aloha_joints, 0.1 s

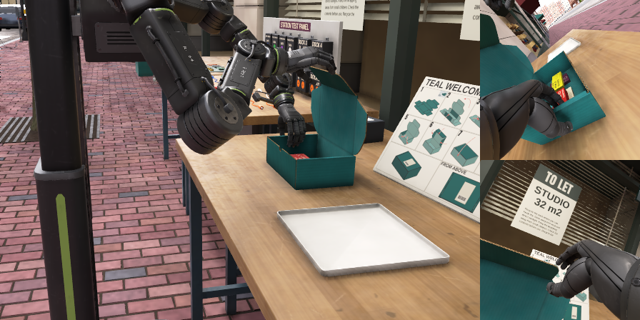R joints 21 33 -49 129 -31 -66 82, 520 -85 1087, 72 24 -65, 69 -22 69, 35, tips 13 16 104, 17 63 105, 3 63 105, -11 64 102, -23 65 92. L joints 82 32 -131 72 -8 33 80, 513 121 861, -6 -15 -99, -17 98 -14, 31, tips 12 -18 104, 18 -61 105, 4 -61 106, -11 -61 102, -23 -64 92. Torso joints 823. Base. Camera 22 -1236 1236, 24 93 -29, 97 -24 1
[1.426, 0.553, -2.282, 1.249, -0.145, 0.572, 1.393, 0.38, 0.012, -0.018, 0.104, 0.018, -0.061, 0.105, 0.004, -0.061, 0.106, -0.011, -0.061, 0.102, -0.023, -0.064, 0.092, 0.375, 0.581, -0.851, 2.256, -0.537, -1.151, 1.425, 0.43, 0.013, 0.016, 0.104, 0.017, 0.063, 0.105, 0.003, 0.063, 0.105, -0.011, 0.064, 0.102, -0.023, 0.065, 0.092, 0.823, 0.000, 0.000, 0.000]

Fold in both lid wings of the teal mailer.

[1.510, 0.588, -2.305, 1.339, -0.171, 0.555, 1.459, 0.39, 0.012, -0.018, 0.104, 0.018, -0.061, 0.105, 0.004, -0.061, 0.106, -0.010, -0.061, 0.102, -0.023, -0.063, 0.092, 0.337, 0.771, -0.723, 2.294, -0.224, -1.007, 1.542, 0.43, 0.013, 0.016, 0.104, 0.017, 0.063, 0.105, 0.003, 0.063, 0.105, -0.010, 0.064, 0.102, -0.023, 0.065, 0.092, 0.824, 0.000, 0.000, 0.000]
